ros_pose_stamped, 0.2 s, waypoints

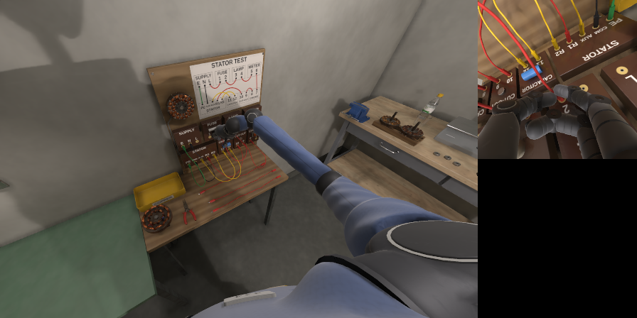R 952 -205 279, 69 12 -71, 21 91 36, 0, tips 0 -13 167, 15 2 172, -15 -25 120. Base. Head -20 45. Camera 129 -34 931, 66 -23 -71, -34 -94 0
pose: {position: {x: 0.9521, y: -0.2054, z: 0.2793}, orientation: {x: 0.166, y: 0.910, z: 0.131, w: 0.357}}
gripper: {position: 0.0000}
thumb: {thumb_x: 0.0000, thumb_y: -0.0129, thumb_z: 0.1675}
index: {index_x: 0.0152, index_y: 0.0025, index_z: 0.1722}
middle: {middle_x: -0.0152, middle_y: -0.0251, middle_z: 0.1196}
base: {forward: 0.0000, left: 0.0000, turn_left: 0.000}
head: {pan: -0.342, tilt: 0.792}

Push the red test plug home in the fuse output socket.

pose: {position: {x: 0.9541, y: -0.2056, z: 0.2784}, orientation: {x: 0.167, y: 0.908, z: 0.133, w: 0.359}}
thumb: {thumb_x: 0.0000, thumb_y: -0.0038, thumb_z: 0.1637}
index: {index_x: 0.0152, index_y: -0.0051, index_z: 0.1663}
middle: {middle_x: -0.0152, middle_y: -0.0253, middle_z: 0.1200}
base: {forward: 0.0003, left: 0.0000, turn_left: 0.001}
head: {pan: -0.333, tilt: 0.790}
